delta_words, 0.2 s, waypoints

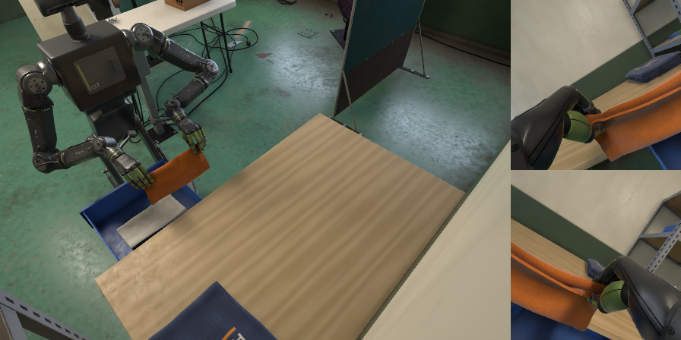R -438 896 733, 53 77 -36, 53 -63 -56, 1, tips 14 34 125, 22 51 126, 4 51 126, -12 47 122, -28 48 109. L -279 895 884, 33 76 -56, -53 64 56, 2, tips 16 -34 125, 23 -51 126, 1 -50 126, -12 -47 122, -27 -49 109. Base. Camera 1849, -3 76 65, 100 5 0

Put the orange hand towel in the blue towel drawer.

R right 0 tipaway 0 close 1t505538482i497478490m501490494r500500500l500500500 L right 0 close 2t504461482i495522489m503511494r500500500l500500500 B496447500
